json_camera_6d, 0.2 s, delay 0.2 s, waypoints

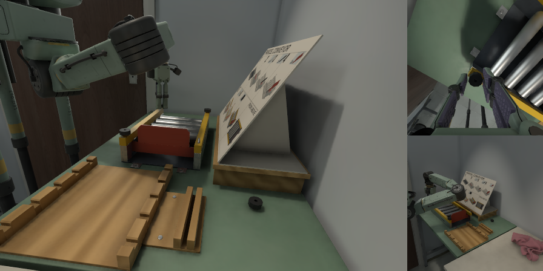R -176 -132 807, -7 93 36, 49 35 -80, 33. Base. Camera 268, 7 -93 -36
{"arm": {"position": [-0.176, -0.132, 0.807], "rotation": [0.872, -0.118, 0.476, 0.485, 0.347, -0.803], "gripper": 0.033}, "base": [0.000, 0.000, 0.000]}

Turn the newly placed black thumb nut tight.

{"arm": {"position": [-0.175, -0.132, 0.806], "rotation": [0.992, 0.102, -0.071, -0.103, 0.352, -0.930], "gripper": 0.020}, "base": [-0.001, 0.000, 0.000]}
